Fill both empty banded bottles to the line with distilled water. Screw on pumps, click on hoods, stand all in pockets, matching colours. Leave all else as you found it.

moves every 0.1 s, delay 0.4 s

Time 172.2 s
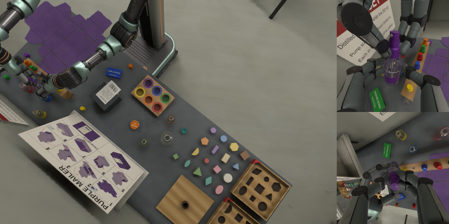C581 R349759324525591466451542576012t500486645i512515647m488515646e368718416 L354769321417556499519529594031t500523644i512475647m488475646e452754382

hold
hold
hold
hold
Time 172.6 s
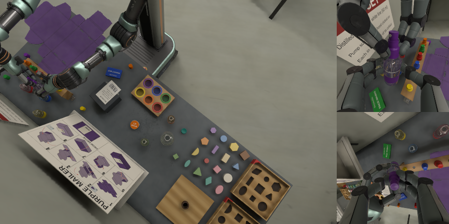C581 R349759324525591466449542575012t500486645i512515647m488514645e368717416 L354769321417556500520529594031t500522644i512474647m488474647e452754381

hold
hold
hold
hold
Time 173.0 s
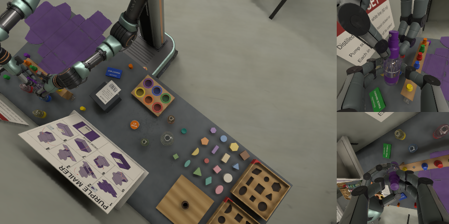C581 R349759324525591466449542575012t500486645i512515647m488514645e368717416 L354769321417556500519529594031t500522644i512474647m488474647e452754381

hold
hold
Rt500522489i500482492m500483493
Rt500508497i500493498m500494498
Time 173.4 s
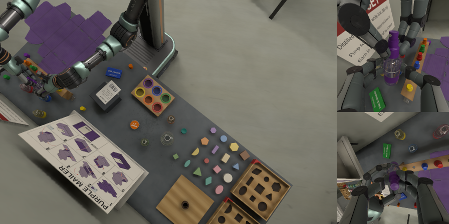C581 R349759324525591466449542575012t500486645i512515647m488514645e368717416 L354769321417556500519529594031t500522644i512474647m488474647e452754381

Rt500499500i500501500m500501500
Rt500498500i500502500m500502500
Rt500498500i500504500m500503500
Rt500497500i500504500m500504500
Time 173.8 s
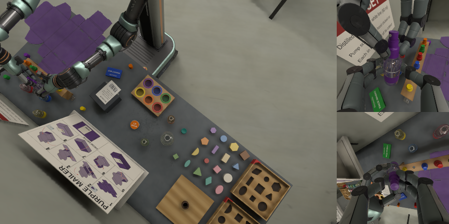C581 R349759324525591466449542575013t500485645i512515647m488515646e368717416 L354769321417556500519529594031t500522644i512474647m488474647e452754381

Rt500492500i500509500m500508501
R501498502t500491500i500507500
Rt500494500
Rt500498500
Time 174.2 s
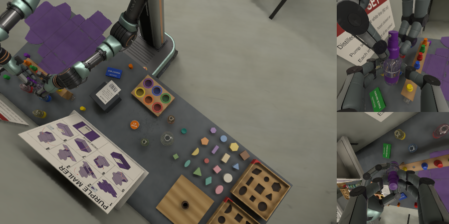C581 R349759324525591466450542575019t500481646i512518647m488517646e368717416 L354769321417556499519529594031t500522644i512474647m488474647e452754381

Rt500501500
Rm500501500
R501498502
R500494504
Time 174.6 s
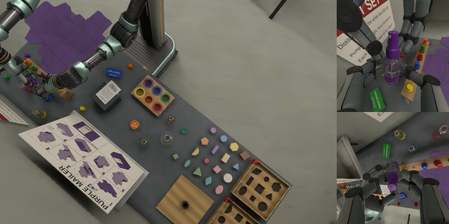C581 R349759324525591466450542576034t500473646i512525647m488524647e368717416 L354769321417556499519529594031t500522644i512474647m488474647e452754381

R498487507
R494477511
R490470515
R482471523501496501500
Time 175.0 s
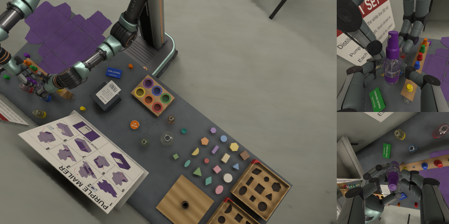C581 R349758324525591466450542575034t500474646i512525647m488525647e368717416 L354769321417556499519529594031t500522644i512474647m488474647e452754381

R474480530501492503500
R469498534502489504500
R469516535503487505500
R471527534504487505500
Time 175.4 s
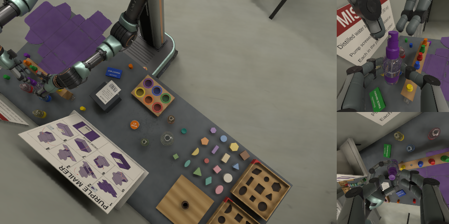C581 R346750328525591466449542575034t500474646i512525647m488525647e367718417 L354769321417556499519529594031t500522644i512474647m488474647e452754381

R473532534505487506500
R476534533505487506500
R476534533504486506500
R476533533504487506500
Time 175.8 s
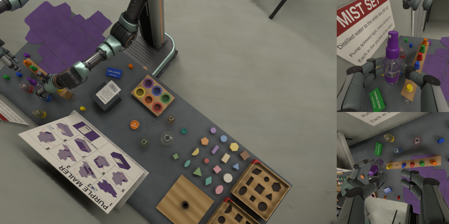C581 R332753343524594474434535566034t500474646i512525647m488525647e359723423 L354769321417556499519529594031t500522644i512474647m488474647e452754381

R475534533504487506500
R476534533504487506500
R477533533504487505500
R477535534504487506500
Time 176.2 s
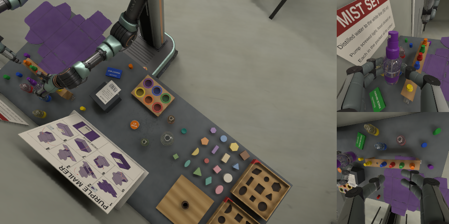C581 R321767356520597484420525554034t500474646i512525647m488525647e355729429 L354769321417556499519529594031t500522644i512474647m488474647e452754381

R478535532503487506500
R480538531503487506500
R483539528503488507500
R490540521503489507500
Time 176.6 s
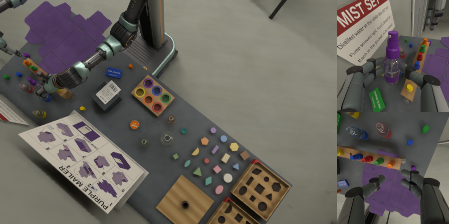C581 R310782370514599493409516539034t500474646i512525647m488525647e352735436 L354769321417556499519529594031t500522644i512474647m488474647e452754381

R495539514502490507500
R500529507501492506500
R502518504501495504500
R502508502
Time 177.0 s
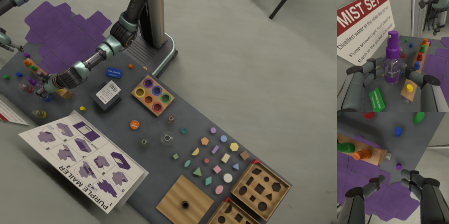C581 R303796380507600498403508525034t500474646i512525647m488525647e351740441 L353769321417556499519529594031t500522644i512474647m488474647e452754381

hold
hold
hold
hold
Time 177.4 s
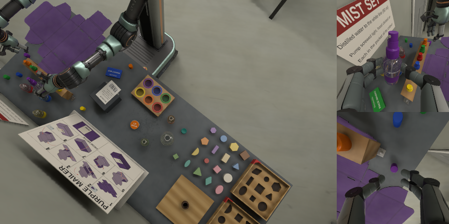C581 R302808383501600501401501515034t500474646i512525647m488525647e354744443 L354769321417556499519529594031t500522644i512474647m488474647e452754381

hold
hold
hold
hold
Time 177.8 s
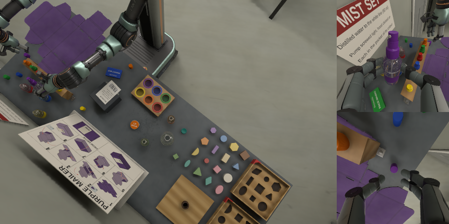C581 R302808383501600501401501515034t500474646i512525647m488525647e354744443 L353769321417556499519529594031t500522644i512474647m488474647e452754381

R501498500
hold
hold
hold
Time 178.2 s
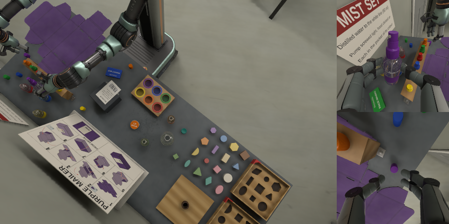C581 R302808383501600501401501515034t500474646i512525647m488525647e354744443 L354769321417556499519529594031t500522644i512474647m488474647e452754381

hold
hold
hold
hold
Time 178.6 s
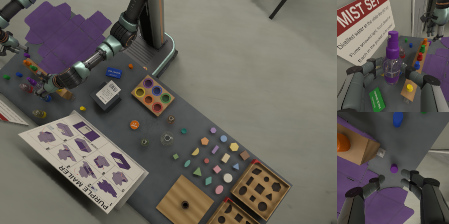C581 R302808382501600501401501515034t500474646i512525647m488525647e354744443 L354769321417556499519529594031t500522644i512474647m488474647e452754381

hold
hold
hold
hold
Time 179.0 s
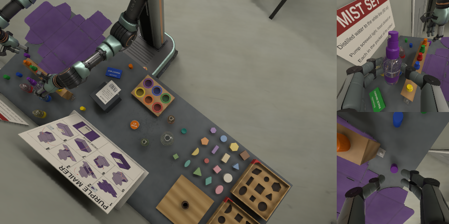C581 R302808382501600501401501515034t500474646i512525647m488525647e354744443 L354769321417556499519529594031t500522644i512474647m488474647e452754381

hold
R501504500
R501512498499499501500
R501521497
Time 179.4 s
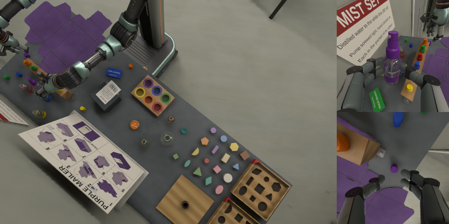C581 R302808382501600501401501515034t500474646i512525647m488525647e354744443 L354769321417556499519529594031t500522644i512474647m488474647e452754381

R501526498t500505500i500495500m500496500
R501523499m500495500
R501516500t500506500i500494500m500495500
R501506501t500506500i500494500m500495500
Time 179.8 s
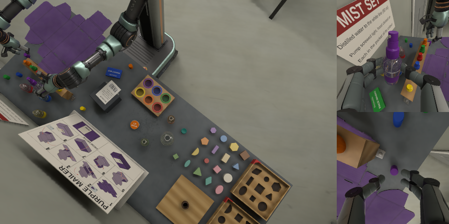C581 R302811382500600500401500514034t500474646i512525647m488525647e354743442 L354769321417556499519529594031t500522644i512474647m488474647e452754381

Rt500505500i500494500m500495500
Rt500505500i500494500m500495500
Rt500505500i500494500m500495500
Rt500501500i500494500m500499500
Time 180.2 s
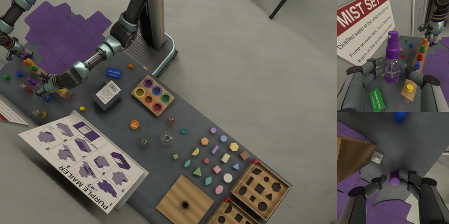C581 R302820381500600500401500514021t500481646i512519647m488519647e352739439 L353769321417556499519529594031t500522644i512474647m488474647e452754381

Rt500506497i500495498m500495498
R502499502t500518491i500487494m500486494
Rt500524488i500484492m500482492
hold
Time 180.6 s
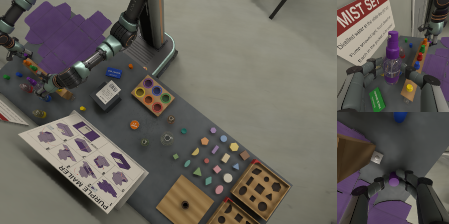C581 R302820381500600500401500514014t500484646i512514648m488517647e352739439 L354769321417556499519529594031t500522644i512474647m488474647e452754381

Rt500521490m500482493
hold
hold
hold
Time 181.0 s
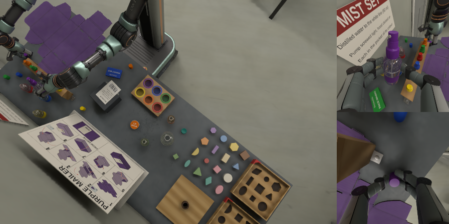C581 R302820381500600500401500514010t500486645i512512646m488516646e352739440 L353769321417556499519529594031t500522644i512474647m488474647e452754381

hold
hold
hold
hold
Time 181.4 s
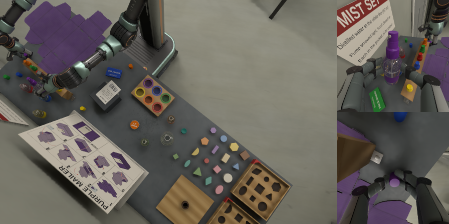C581 R302820381500600500401500514010t500486645i512512646m488516647e352739440 L354769321417556499519529594031t500522644i512474647m488474647e452754381

hold
hold
R501492502 L503502499
R501483502 L505506498499499499500
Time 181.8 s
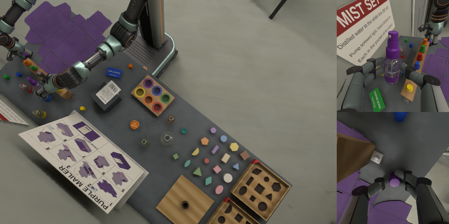C581 R302820381500600500401500514010t500486645i512512646m488516647e352739440 L354769321417556499519529594031t500522644i512474647m488474647e452754381

R502471501500499500500 L505505499499499498500
R503460499499498499500 L503501501498500498500
R505452495498497497500 L499495503498500498500
R507448491498496495500t500523488i500483492m500479491 L497493505
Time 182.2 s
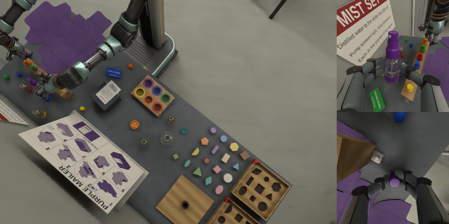C581 R302819381500600500401500514010t500486645i512512646m488516647e352740440 L354770321417556499519529594031t500522644i512474647m488474647e452754381

R512448484497495495500t500526486i500481491m500477489 L497494504
R517450477496494495500t500529484i500479490m500475488
R522457473495494495500
R525457469494494496500t500528484
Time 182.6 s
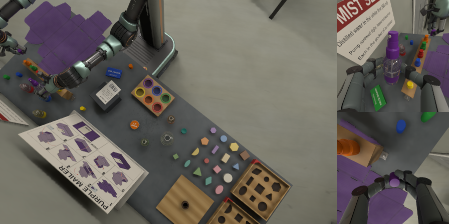C581 R303800379504600498401504510010t500486645i512512646m488515647e353742442 L354770321419559497519531593031t500522644i512474647m488474647e451754382

R528462469493494496500m500474488
R530463468493494496500 L501498501
R530466469493494496500
R531466468493494496500
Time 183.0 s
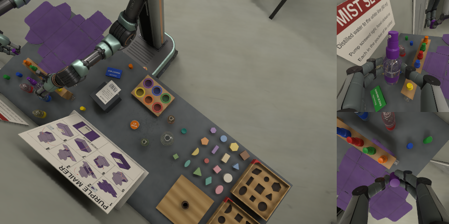C581 R311781368510599492401511501009t500487645i512512646m488516646e354737435 L354770321419559497519530593031t500522644i512474647m488474647e451754382

R532466468492495497500
R532466469492495497500
R532467470492495497500
R532468469492495497500
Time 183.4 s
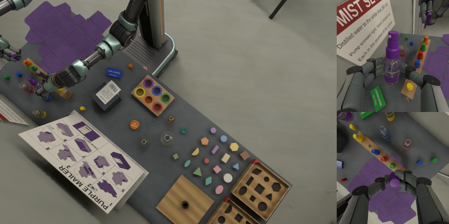C581 R324767354517597483402516491009t500487645i512512646m488515646e358731428 L354770321419559497519530593031t500522644i512474647m488474647e451754382

R532473469492495498500
R529479471492496498500
R522485478494497499500
R514490486496499499500
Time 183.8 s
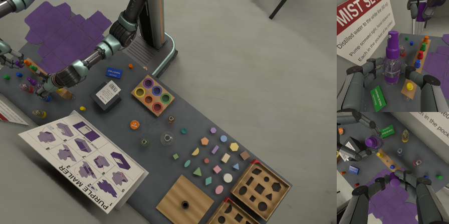C581 R336755342522594475403518483009t500487645i512512646m488515646e361726423 L354770321419559497519530593031t500522644i512474647m488474647e451754382

R506495495
R502498500498500500500
hold
hold
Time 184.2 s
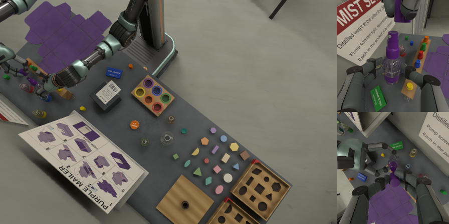C581 R346747331525591467404518477009t500487645i512512646m488515646e366719418 L354770321419559497519530593031t500522644i512474647m488474647e451754382

hold
hold
hold
hold
